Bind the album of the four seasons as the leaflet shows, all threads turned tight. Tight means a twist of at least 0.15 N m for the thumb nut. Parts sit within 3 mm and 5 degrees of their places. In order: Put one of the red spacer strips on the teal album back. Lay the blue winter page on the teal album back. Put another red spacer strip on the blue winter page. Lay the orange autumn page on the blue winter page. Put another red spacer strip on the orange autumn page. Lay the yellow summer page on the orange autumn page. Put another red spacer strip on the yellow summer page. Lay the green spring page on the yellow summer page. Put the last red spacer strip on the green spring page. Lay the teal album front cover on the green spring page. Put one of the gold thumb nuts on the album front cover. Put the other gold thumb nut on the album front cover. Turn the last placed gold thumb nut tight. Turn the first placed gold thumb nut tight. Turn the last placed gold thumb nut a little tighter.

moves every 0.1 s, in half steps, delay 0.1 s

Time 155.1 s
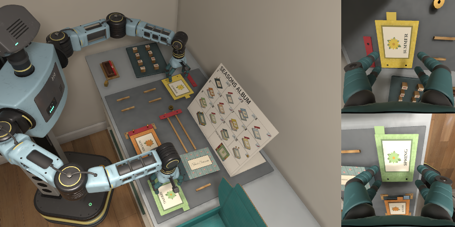C553 R510760359500600500408500461078t519453631i519547631m481547631r481453631e437701333 L522760510500600500411500454078t519547631i519453631m481453632r481546632e446698526

hold
hold
hold
L500518498
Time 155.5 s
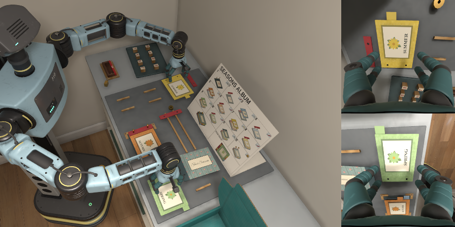C553 R510760359500600500408500461078t519453631i519547631m481547631r481453631e437701333 L521760510500600500411500454078t519547631i519453631m481453632r481546632e446698526

R500500498 L502540498
L503562496
L502572498500502500500
L500566498
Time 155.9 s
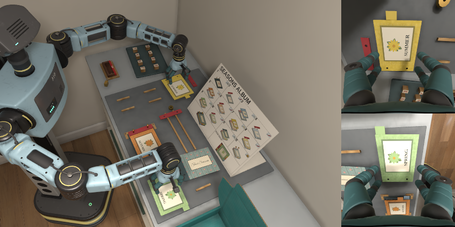C553 R510760359500600500408500461078t519453631i519547631m481547631r481453631e437701333 L522765509500600500411500454078t519547631i519453631m481453632r481546632e447701525

R496498499 L498554498
L496532499
hold
hold
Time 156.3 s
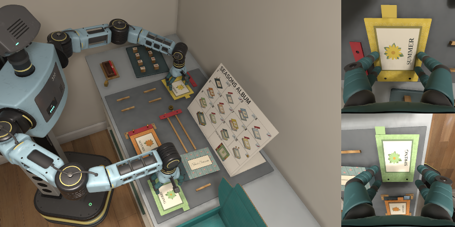C553 R510760359500600500408500461078t519453631i519547631m481547631r481453631e437701333 L523776509500600500411500455078t519547631i519453631m481453632r481546632e448705523

hold
hold
Lt500488500i500511500m500511500r500489500
Li500512500
Lt500488500m500511500
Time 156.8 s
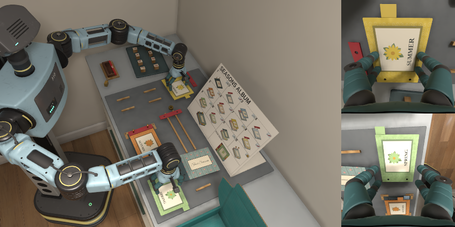C553 R510760358500600500408500461078t519453631i519547631m481547631r481453631e437701333 L522776509500600500411500455075t519545631i519454631m481453631r481546632e448705523

Lt500495500i500499500m500504500r500496500
Lt500499500i500501500m500501500r500499500
Lt500492499i500512499m500511499r500488499
Lt500485498i500523497m500523497r500478496
Lt500481496i500530494m500530494r500471493
L498498500
L498494500
L498484500
L498474500t500481497
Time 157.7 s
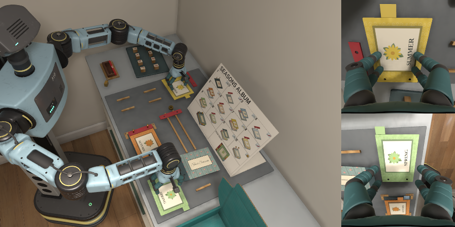C553 R510760359500600500408500461078t519453631i519547631m481547631r481453631e437701333 L523776509500600500411500455064t519539631i519458631m481458631r481539631e448705523

L496466499
L496462499
L496466499
hold
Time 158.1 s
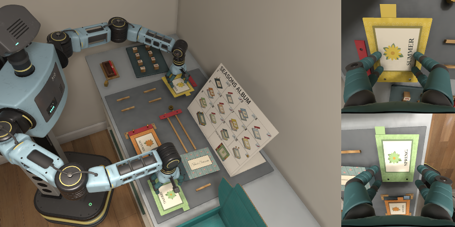C553 R510760359500600500408500461078t519453631i519547631m481547631r481453631e437701333 L522770509500600500411500455064t519539631i519458631m481458631r481539631e448703524

hold
hold
hold
L482480466
L465464432
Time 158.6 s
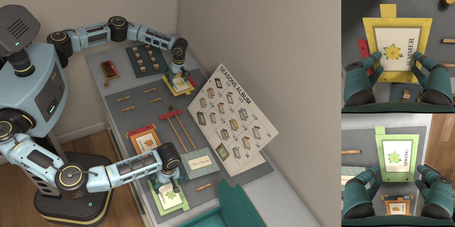C553 R510760359500600500408500461078t519453631i519547631m481547631r481453631e437701333 L522769509500600500411500455064t519539631i519458631m481458631r481539631e448702524

L449454398
L439456386
L437460377500502502500
L435464375500502502500
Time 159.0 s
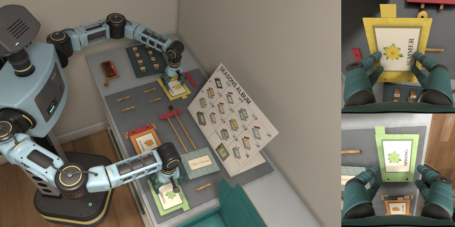C553 R510760359500600500408500461078t519453631i519547631m481547631r481453631e437701333 L515762495501600500411501455064t519539631i519458631m481458631r481539631e446700527

L435470373e516486479
L434474373
L438478369
L443484368500502502500
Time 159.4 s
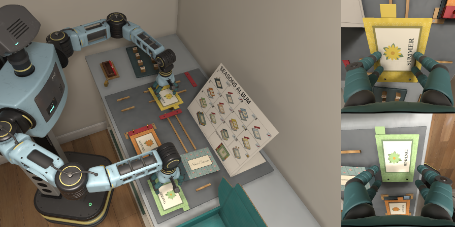C553 R510760359500600500408500461078t519453631i519547631m481547631r481453631e437701333 L505757473500600501410501455064t519539631i519458631m481458631r481539631e448697525

L454492364
L460500362
L468508361498502500500
L475514360
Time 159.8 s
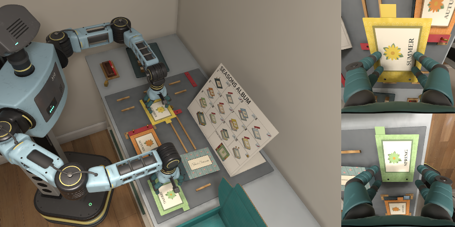C553 R510760358500600500408500461078t519453631i519547631m481547631r481453631e437701333 L496755450500600501410500456064t519539631i519458631m481458631r481539631e454697513

L479518361
L480522365
L481524380500502500500
L483528399
